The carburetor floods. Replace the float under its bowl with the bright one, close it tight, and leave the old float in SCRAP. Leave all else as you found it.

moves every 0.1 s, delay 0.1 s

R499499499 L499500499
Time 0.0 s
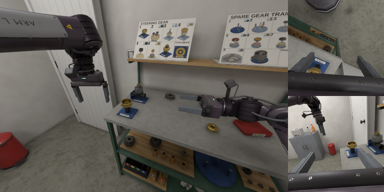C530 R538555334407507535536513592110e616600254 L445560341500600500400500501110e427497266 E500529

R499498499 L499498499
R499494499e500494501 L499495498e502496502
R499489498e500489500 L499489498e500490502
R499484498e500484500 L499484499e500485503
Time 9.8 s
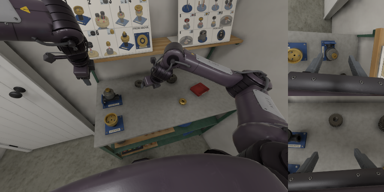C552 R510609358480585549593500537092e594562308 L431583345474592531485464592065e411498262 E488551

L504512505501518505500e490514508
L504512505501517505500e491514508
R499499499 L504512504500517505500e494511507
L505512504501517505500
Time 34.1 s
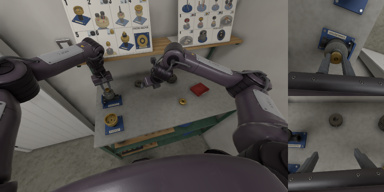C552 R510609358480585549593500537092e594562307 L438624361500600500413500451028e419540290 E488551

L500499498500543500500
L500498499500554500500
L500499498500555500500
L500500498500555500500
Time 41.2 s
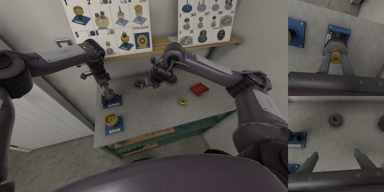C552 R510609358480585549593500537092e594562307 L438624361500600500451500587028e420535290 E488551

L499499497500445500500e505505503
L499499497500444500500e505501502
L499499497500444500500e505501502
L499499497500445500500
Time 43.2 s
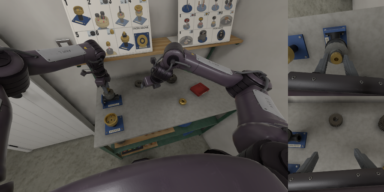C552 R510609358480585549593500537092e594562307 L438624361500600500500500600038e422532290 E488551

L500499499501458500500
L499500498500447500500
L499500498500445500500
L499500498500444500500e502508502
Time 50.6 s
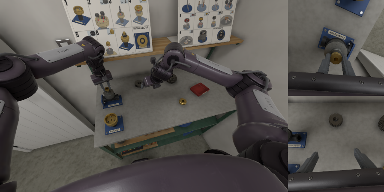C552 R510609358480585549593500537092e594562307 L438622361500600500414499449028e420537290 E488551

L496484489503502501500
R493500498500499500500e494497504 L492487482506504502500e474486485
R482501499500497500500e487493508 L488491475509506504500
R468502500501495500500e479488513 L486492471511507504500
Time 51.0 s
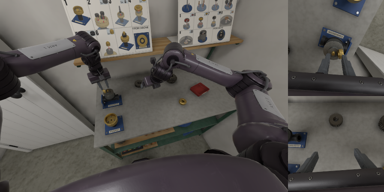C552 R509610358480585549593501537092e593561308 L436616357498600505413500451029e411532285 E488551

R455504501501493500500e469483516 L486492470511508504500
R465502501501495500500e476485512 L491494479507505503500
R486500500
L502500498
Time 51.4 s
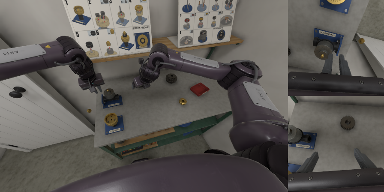C552 R495611359476585548589500545092e584555314 L432613347493598520408502460016e397528273 E488551

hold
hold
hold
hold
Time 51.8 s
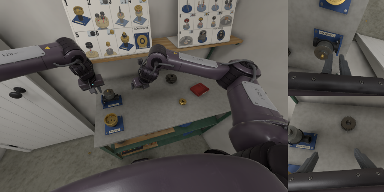C552 R494611359476584548589500545092e583555313 L431613346493598520408501460016e395529273 E488551

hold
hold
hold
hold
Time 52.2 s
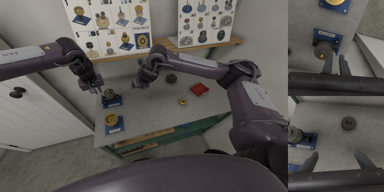C552 R494611359476584548589500545092e583555314 L432613346493598520408502460016e396529273 E488551

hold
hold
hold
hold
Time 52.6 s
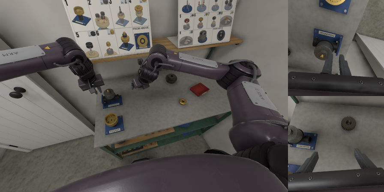C552 R494611359476584548589500545092e583555313 L432613346493598520408502460016e396529273 E488551

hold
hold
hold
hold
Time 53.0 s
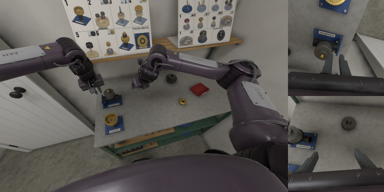C552 R494611359476584548589500545092e583555313 L432613346493598520408502460016e396529273 E488551

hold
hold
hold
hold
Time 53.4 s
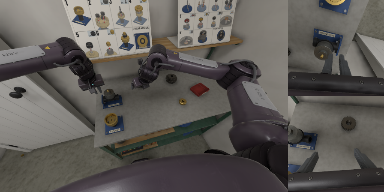C552 R494611359476584548589500545092e583555313 L432613346493598520408502460016e396529273 E488551

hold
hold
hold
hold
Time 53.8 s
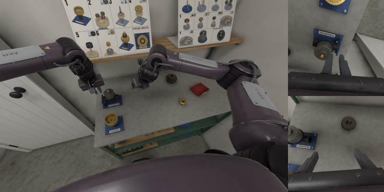C552 R494611359476584548589500545092e583555313 L432613346493598520408502460016e396529273 E488551

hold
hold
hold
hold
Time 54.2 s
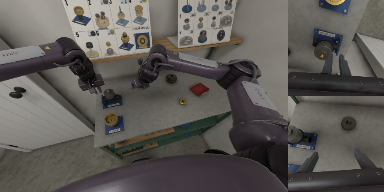C552 R494611359476584548589500545092e583555313 L432613346493598520408502460016e396529273 E488551

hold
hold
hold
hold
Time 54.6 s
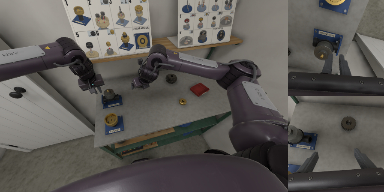C552 R494611359476584548589500545092e583555313 L432613346493598520408502460016e396529273 E488551

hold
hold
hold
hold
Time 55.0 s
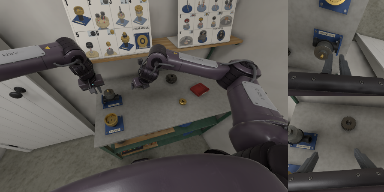C552 R494611359476584548589500545092e583555313 L432613346493598520408502460016e396529273 E488551

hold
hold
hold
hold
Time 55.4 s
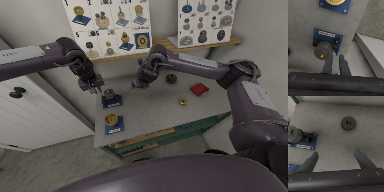C552 R494611359476584548589500545092e583555313 L432613346493598520408502460016e396529273 E488551

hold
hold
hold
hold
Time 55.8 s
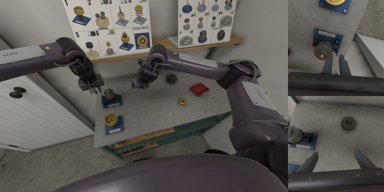C552 R494611359476584548589500545092e583555313 L432613346493598520408502460016e396529273 E488551

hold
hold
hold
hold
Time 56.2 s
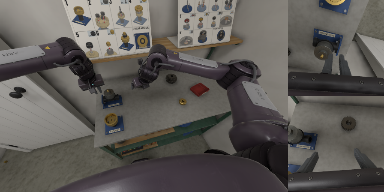C552 R494611359476584548589500545092e583555313 L432613346493598520408502460016e396529273 E488551

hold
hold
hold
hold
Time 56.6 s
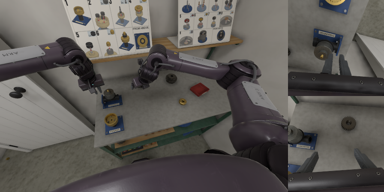C552 R494611359476584548589500545092e583555313 L432613346493598520408502460016e396529273 E488551

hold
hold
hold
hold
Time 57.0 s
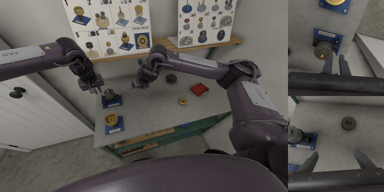C552 R494611359476584548589500545092e583555313 L432613346493598520408502460016e396529273 E488551

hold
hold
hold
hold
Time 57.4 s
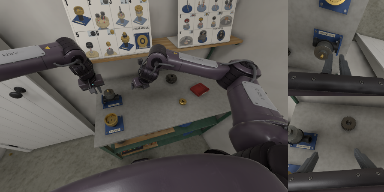C552 R494611359476584548589500545092e583555313 L432613346493598520408502460016e396529273 E488551

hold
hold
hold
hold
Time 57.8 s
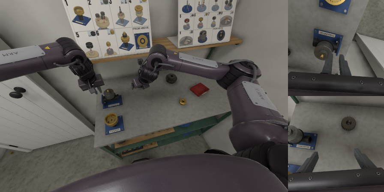C552 R494611359476584548589500545092e583555313 L432613346493598520408502460016e396529273 E488551

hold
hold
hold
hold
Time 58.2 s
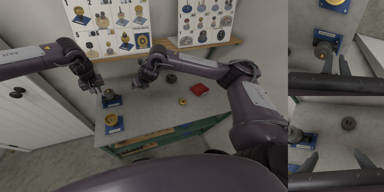C552 R494611359476584548589500545092e583555313 L432613346493598520408502460016e396529273 E488551

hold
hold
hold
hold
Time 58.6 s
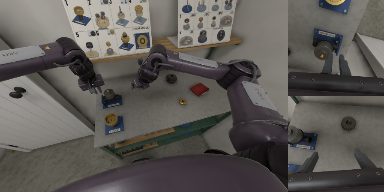C552 R494611359476584548589500545092e583555313 L432613346493598520408502460016e396529273 E488551

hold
R512500495500503500500e508495498 L497502493499504501530
R525501491500507500500e516488494 L492504485498508501500
R539501486500510500500e525482489 L488506477497512502500
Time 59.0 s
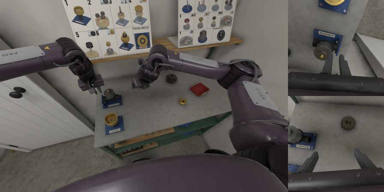C552 R496611358477585548590500543092e585554313 L431614345493598519407501462016e395528272 E488551

R548501482500512500500e531478483 L485508472496516503500
R553502480499514500500e531478480 L483511470495518503500
R554503481499514500500e529482478 L483511470495518503500
R553503481499514500500e530490475 L482511471495517503500
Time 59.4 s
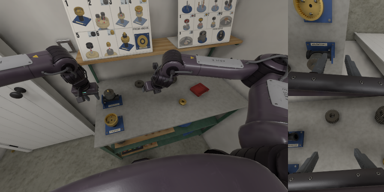C552 R516613352486585551596500526092e598545306 L424618335493599515401496484046e389529266 E488551

R553503481499514500500e531498472 L482510471495517503500
R553503481499514500500 L483510470495518503500
R553502481499514499500 L483510470495518503500
R553502481499514499500 L482510470495517503500
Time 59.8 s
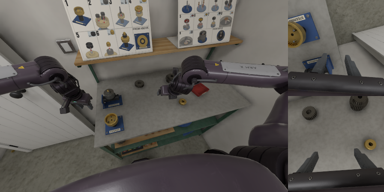C552 R539614344496585552600501505092e613544292 L417623322492599510401491511046e383531257 E488551

R552502481499514500500 L482511471495517504500
R552503481499514500500 L482511470495518504500
R552503480499514499500 L482510470496518503500
R553503480500514499500 L482510470495517503500
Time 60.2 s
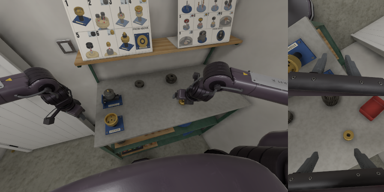C552 R562616336507586551599501484092e624549274 L409628310489599505408488538046e378533249 E488551

R553502480500514499500 L482510471495517503500
R552503480499514500500 L482510471495518503500e493506480
R551503480499514500500e504505450 L481511470495518503500e494506479
R550502481500513500500e499495452 L481510471495517503500
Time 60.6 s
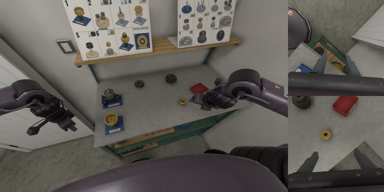C552 R585617327518586547593501463092e630555250 L401632297486599501423488562046e373537239 E488551

R546502482499512499500e498487461 L482510471495517503500
R535501487499509499500e497486474 L482510471495518503500e494516473
R522500493500506500500e497485484 L481510472496518504500e495522470
R511501495500503500500 L482512470495518504500e497524468
